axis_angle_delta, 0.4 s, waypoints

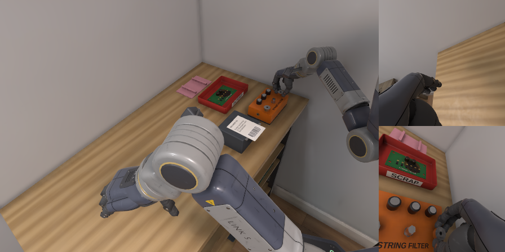R 279 -517 71, -1 0 -100, 65 -76 0, 16, tips 15 32 123, 24 64 125, 6 64 125, -10 40 62, -21 40 56. L 553 154 277, 0 0 -100, -100 0 0, 96, tips 15 12 123, 21 -106 124, 4 -106 125, -13 -107 122, -28 -104 102. Base. Camera 377 324 697, 25 -66 -71, -96 -27 -9

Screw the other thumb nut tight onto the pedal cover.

right position: 0.0 0.0 0.0; rotation: 0.00 0.00 -1.00 43.7; gripper: 0.1; thumb: 0.1 1.3 -0.4; index: -0.2 -1.0 -0.3; middle: 0.0 -1.0 -0.3; ring: 0.0 0.0 -0.4; little: 0.0 0.1 -0.3
left position: 0.0 0.0 0.0
base: 0.0 0.0 0.0
